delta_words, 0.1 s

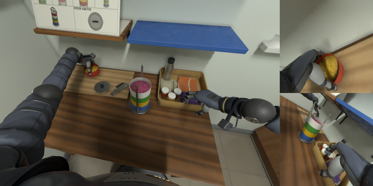R 246 449 271, -14 97 20, -54 -24 80, 59, tips 15 10 125, 24 84 126, 7 84 126, -10 40 66, -21 39 60. L -369 547 663, 0 100 0, 4 0 -100, 96, tips 17 12 122, 22 -110 122, 3 -107 125, -14 -102 121, -27 -96 106. Base. Head 8 52. Camera 596, 0 79 62, 100 0 0

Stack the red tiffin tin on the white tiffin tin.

R away 1 tipaway 0t500500500i500500500m500500500r500500500l500500499 L left 1 up 2 tipaway 0 close 6t496470501i499528506m502523501r501507501l499497498 B500500500 E501500
